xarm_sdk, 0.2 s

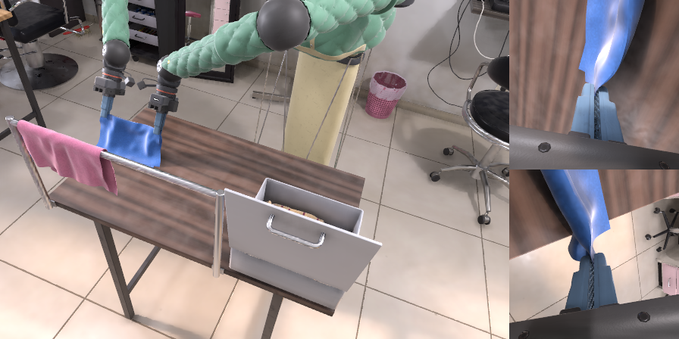R 755 -399 858, 51 15 -84, 81 23 54, 3. L 695 -203 858, 50 14 -85, -82 -24 -52, 3. Camera 1330 588 1653, -62 -38 -69, -60 80 10
right.set_servo_cartesian([754.7, -398.7, 858.1, 147.6, -0.3, 106.1])
right.set_gripper_position(21)
left.set_servo_cartesian([694.5, -202.8, 857.5, -148.7, -0.1, -73.7])
left.set_gripper_position(22)

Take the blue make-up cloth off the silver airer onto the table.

right.set_servo_cartesian([741.1, -403.4, 850.8, 141.5, 0.0, 106.1])
right.set_gripper_position(38)
left.set_servo_cartesian([679.9, -207.9, 849.6, -143.7, 0.0, -73.7])
left.set_gripper_position(30)
